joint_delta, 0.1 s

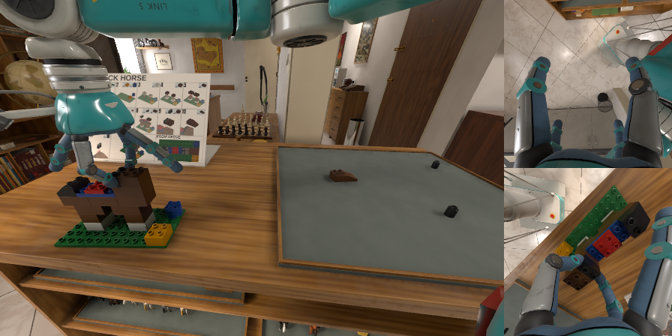R joints 84 22 -74 76 -95 87 -74, 484 -23 948, 0 -1 -100, 80 -59 1, 24, tips 0 -17 122, 98 0 106, 0 20 122, -98 0 106. L joints 128 88 -79 107 -47 115 -35, 306 326 1307, -1 0 -100, 0 -100 0, 126, tips 0 73 123, 73 0 123, 0 -73 123, -73 0 123. Torso joints 472. Base. Head -35 28. Camera 151 -53 1094, 72 -51 -46, -58 -82 0

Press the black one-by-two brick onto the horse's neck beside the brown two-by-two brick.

R499498499497501500499485t500507497i500500500m500487494r500500500 L500500500499500500500500 B500500500 E500500
